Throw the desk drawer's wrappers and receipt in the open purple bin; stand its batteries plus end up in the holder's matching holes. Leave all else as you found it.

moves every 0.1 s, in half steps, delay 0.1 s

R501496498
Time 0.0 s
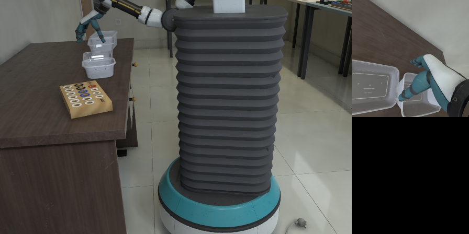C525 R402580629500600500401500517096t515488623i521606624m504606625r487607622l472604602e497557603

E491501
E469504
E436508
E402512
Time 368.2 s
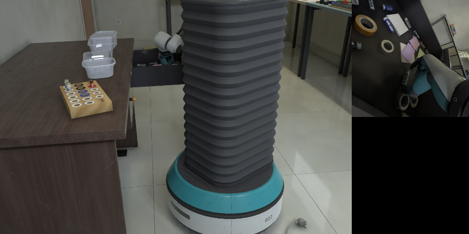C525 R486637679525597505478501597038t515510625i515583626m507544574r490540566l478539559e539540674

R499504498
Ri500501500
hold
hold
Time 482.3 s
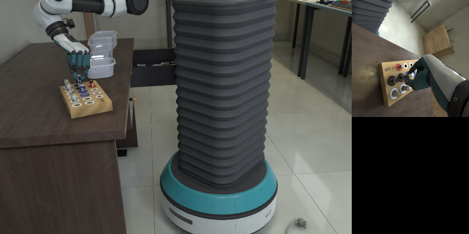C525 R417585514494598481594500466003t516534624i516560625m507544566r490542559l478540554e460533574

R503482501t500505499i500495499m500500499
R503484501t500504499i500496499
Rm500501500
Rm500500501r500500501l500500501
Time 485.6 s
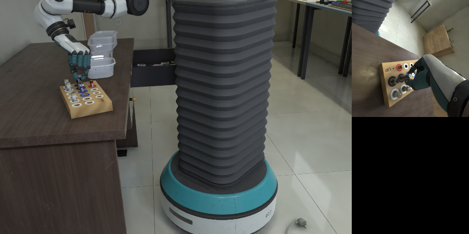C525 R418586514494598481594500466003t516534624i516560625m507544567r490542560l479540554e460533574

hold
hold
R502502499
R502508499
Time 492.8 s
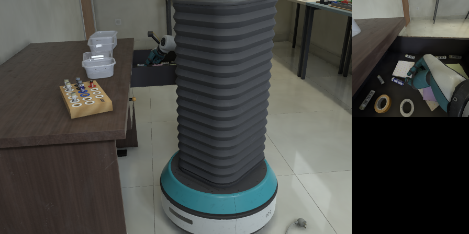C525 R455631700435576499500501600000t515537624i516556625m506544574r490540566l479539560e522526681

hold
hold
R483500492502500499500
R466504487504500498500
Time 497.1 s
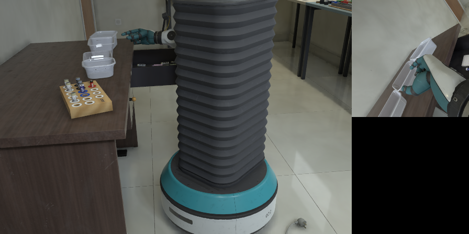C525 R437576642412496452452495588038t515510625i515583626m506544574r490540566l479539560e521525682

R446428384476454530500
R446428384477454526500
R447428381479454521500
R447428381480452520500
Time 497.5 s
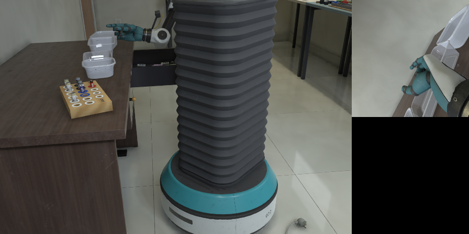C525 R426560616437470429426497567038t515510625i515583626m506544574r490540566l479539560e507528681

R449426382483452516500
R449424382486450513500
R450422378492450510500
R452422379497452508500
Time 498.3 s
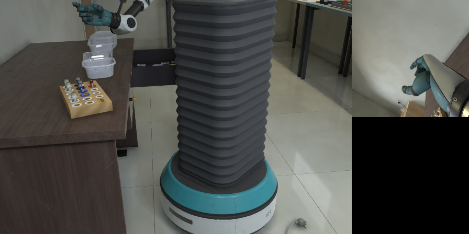C525 R411532573490461409401491514038t515510625i515583626m506544574r490540566l479539560e473525674

R487468456509484500500
hold
hold
hold
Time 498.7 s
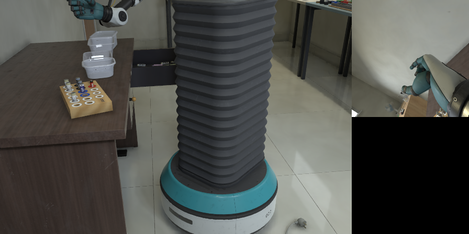C525 R410529569495464407401490509038t515510625i515583626m506544574r490540566l479539560e468523673

hold
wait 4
R501500497
R500502496501500497500
R497508493503500492500
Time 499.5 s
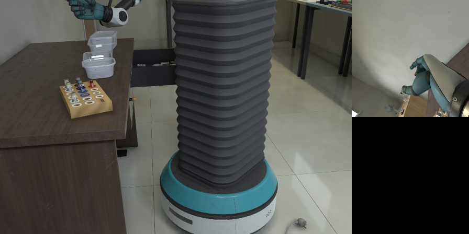C525 R410530569495464407401490509038t515510625i515583626m506544574r490540566l479539560e469523673

R494514487507502486500
R492522482509502481500
R493530475512500477500
R494536472514496472500
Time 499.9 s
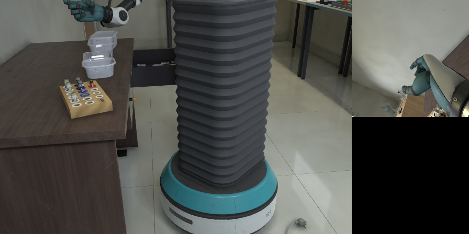C525 R408534567491468406400500510038t515510625i515583626m506544574r490540566l479539560e470526672

R500542467516494467500
R508546464518492461500
R519550459518488457500
R530548456518482457500
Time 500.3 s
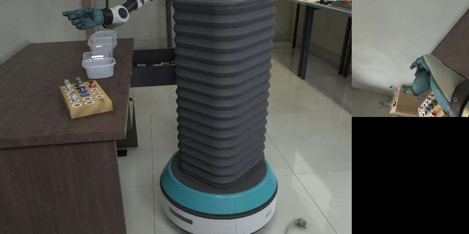C525 R409544559489482402404526506038t515510625i515583626m506544574r490540566l479539560e473530670

R543544454516476458500
R556538453513470457500
R566530453512466458500
R576518455509464461500
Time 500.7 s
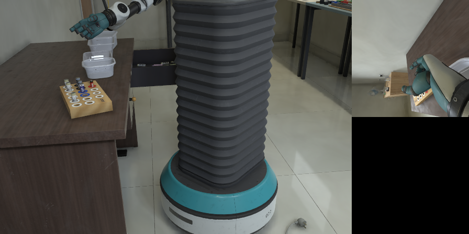C525 R419553550504492400415553492038t515510625i515583626m506544574r490540566l479539560e476534667

R581504457504462465500
R588496461500458467500
R585488469500458471500
R579480475497460475500
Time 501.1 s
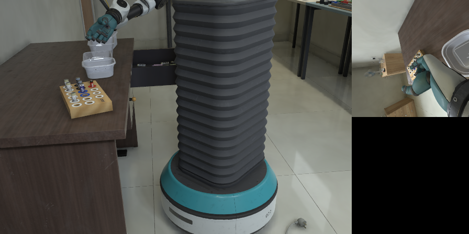C525 R434554544525490404431569475038t515510625i515583626m506544574r490540566l479539560e479539664

R571476481495466480500
R564476487494468483500
R553478491494474487500
R540480495496480491500
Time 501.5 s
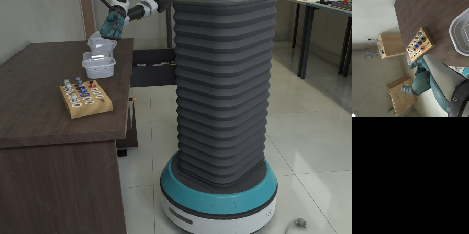C525 R449549541546482413450576458038t515510625i515583626m506544574r490540566l479539560e481542662

R527486497496486495500
hold
hold
R501498497
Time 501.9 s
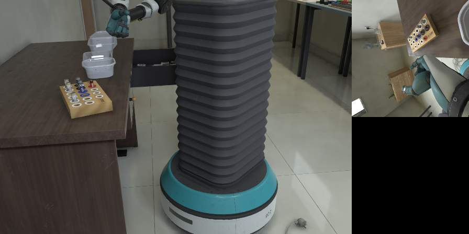C525 R453548541551479416454576454038t515510625i515583626m506544574r490540566l479539560e481542661

hold
hold
R506506508504502474500
R511514519508504446500
R516524530512506420500
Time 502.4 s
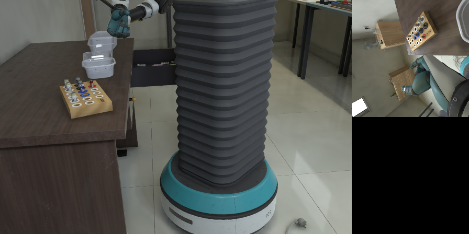C525 R454549544544472415472586457038t515510625i515583626m506544574r490540566l479539560e482542662

R521528537515506406500
R523530542515506397500
R522530545517506396500
R521530547517506396500
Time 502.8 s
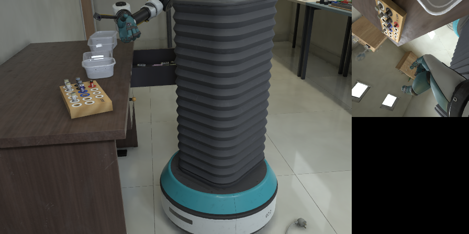C525 R457555552515460409532589467038t515510625i515583626m506544574r490540566l479539560e487540667

R521528547519506395500
R521530552519506395500
R517528554519504395500
R515530559518504398500
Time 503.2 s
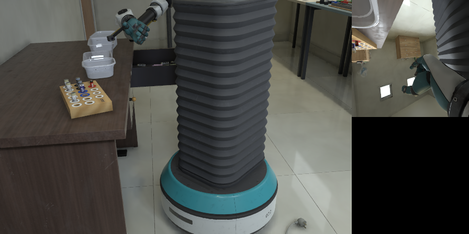C525 R459561563487472405582550474038t515510625i515583626m506544574r490540566l479539560e492536672

R513532564518504398500
R512538571518506398500
R508540577516508399500
R507542584514510399500
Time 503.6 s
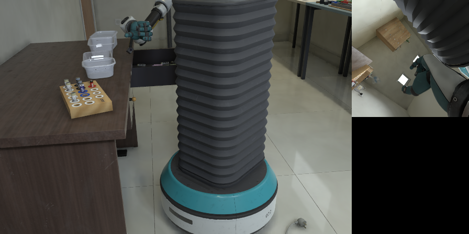C525 R461570577472498404595489472038t515510625i515583626m506544574r490540566l479539560e497532677

R505542590511512403500
R502546598512514405500
R501546600512516409500
R501546605511518412500
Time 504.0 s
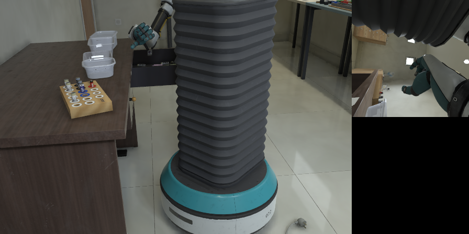C525 R461579595470522407573443463038t515510625i515583626m506544574r490540566l479539560e502528681

R498548608512522414500
R498548613513526417500
R500550616512530420500
R501550618512532424500
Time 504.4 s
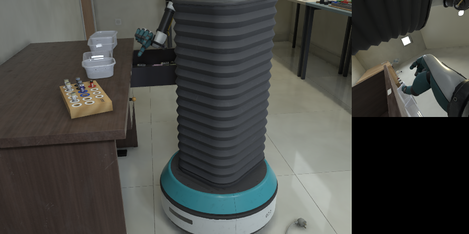C525 R461591620475548416517417448038t515510625i515583626m506544574r490540566l479539560e507524684

R501550618514536428500
R498550617515538432500
R500554621518540433500
R499558619520544436500
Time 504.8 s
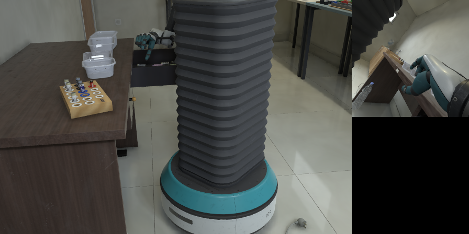C525 R461602645482566427465426442038t515510625i515583626m506544574r490540566l479539560e511521686

R500560616523546439500
R498564613522550442500
R495566612522552442500
R492566609520556443500
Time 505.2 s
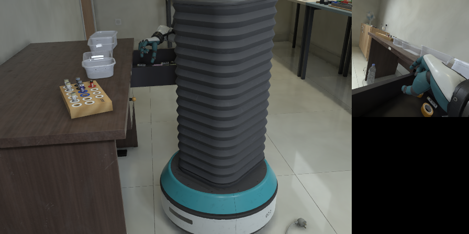C525 R461614665488579440428452451038t515510625i515583626m506544574r490540566l479539560e514520686

R487564609519560445500
R481558603517562451500
R474550597516562458500
R469538582513558466500
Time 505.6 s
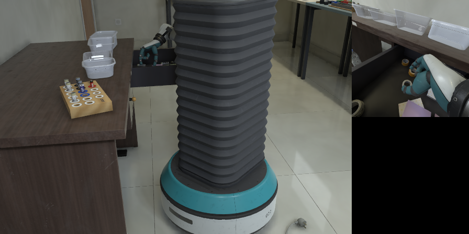C525 R458626687495588452403485483038t515510625i515583626m506544574r490540566l479539560e513522685

R469526567510548474500
R472516545507536481500
R478510530506524489500
R488502512504514494500
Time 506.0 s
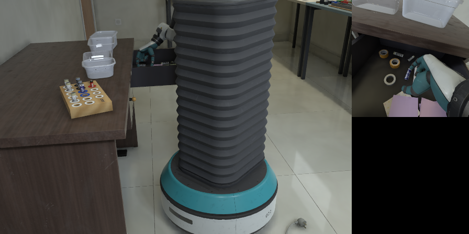C525 R453631698496590458401500510038t515510625i515583626m506544574r490540566l479539560e510523685

hold
R499496498
R500496496
hold
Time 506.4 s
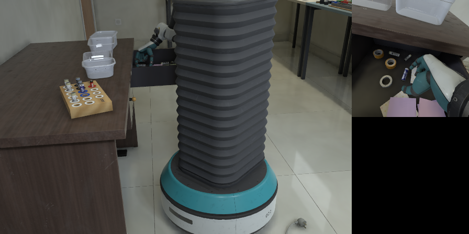C525 R452631699496591458401501512038t515510625i515583626m506544574r490540566l479539560e509523685

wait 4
R500492496
hold
R500492496
hold
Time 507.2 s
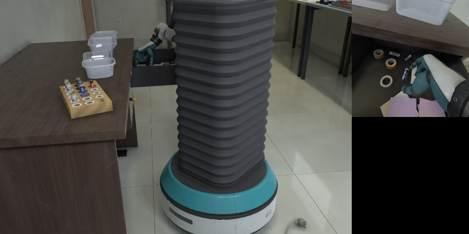C525 R452631699496591458401501512038t515510625i515583626m506544574r490540566l479539560e509522685

hold
hold
R493498494
R486504493
R480514489499502503500
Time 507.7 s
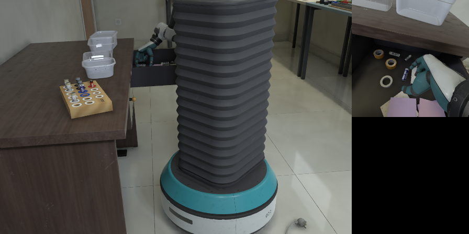C525 R451631699496591458401501512038t515510625i515583626m506544574r490540566l479539560e509523684

R482520489
R487522486
R492518486
R494514487
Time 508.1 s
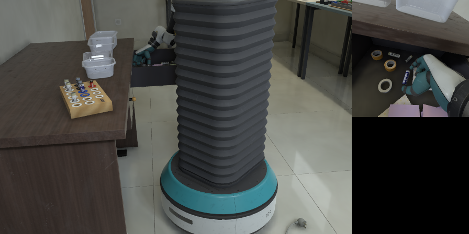C525 R448636697494590458401500512038t515510625i515583626m506544574r490540566l479539560e507532679

R498510490
hold
hold
hold
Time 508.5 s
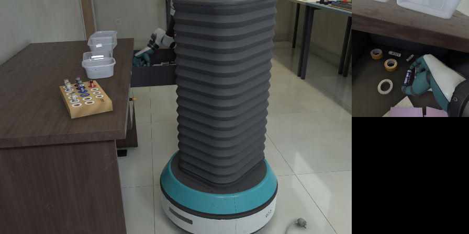C525 R447638696495591458401500512038t516510625i515583626m506544574r490540566l479539560e506534676

R501500493t499507500i500496500
hold
Rt499506500
Ri500496500
hold
Ri500496500
Ri500501500
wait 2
Rt499500500i500499500
Rt499505500i500495500m500500499r500500499l500500499
Rt499509499i500490499m500500497r500500497l500500497
Rt500512499i501488499l501500497
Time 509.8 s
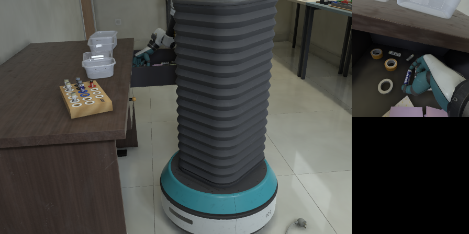C525 R448638696495590458401500512033t517514625i515580625m506544573r490540565l479539558e506534676

R501500493t499513499i501489499m500500497r500500497
Rt499513498i501489499m500500497r500500497l501501498
Rm500500497l500500498
Rt499513498m500500497r500500497l500500498
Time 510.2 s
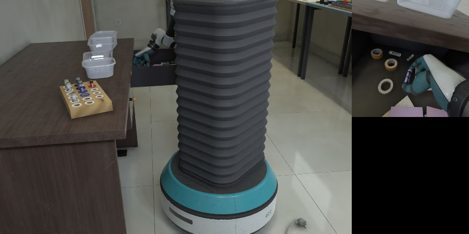C525 R448638696495590458401500512029t517517624i516577625m506544568r491540561l479539555e506534676

Rm500500497l500500498
R501494497m500500497r499500497l500501498
R501484502
R515468509497502499500i500489498m500500497r500501498l500501498
R539450513493502499500
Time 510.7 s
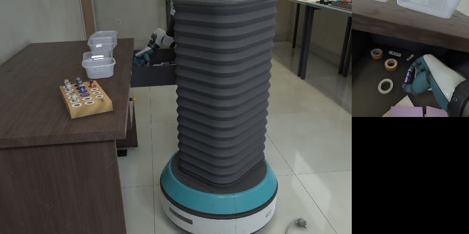C525 R448637697495590458401500513029t516517624i516578625m506544565r490540558l479540553e507531679

R556440508495484504500
R558434492504452518500m500501499r499501499l500501499
R545432478513422529500
R529434472516410536500
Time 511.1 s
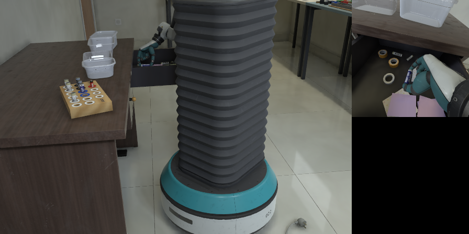C525 R459625697497591458401491486029t516517624i515577625m506545563r490542556l478542551e511520686

R512436468516408541500r500502499
R505438467513408544500
R500438467511408548500
R496438467507408550500
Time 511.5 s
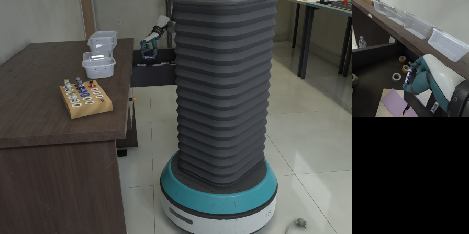C525 R460614692494594465433470432029t516517624i515577625m506545563r490543556l478542551e507515689

R493438466503410551500
R489438466500412553500
R487438466494412555500
R483440468492414554500
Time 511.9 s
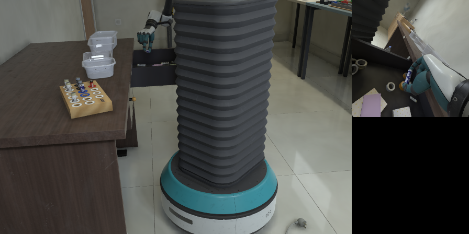C525 R458604687485591461487459410029t516517624i515577625m506545563r490543556l478542551e498510691

R479444468488416556500
R474446466487418559500
R467456466488418560500
R460468465488420562500
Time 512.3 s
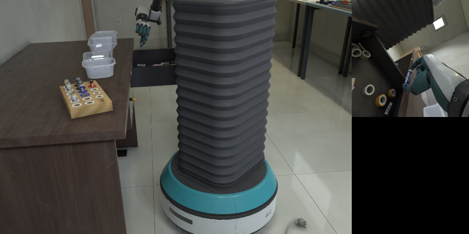C525 R453593680478578442560463429029t516517624i515577625m506545563r490543556l478542551e487506690

R453484469490422561500
R448494468492426561500
R455508474495438553500
R469520481497456537500
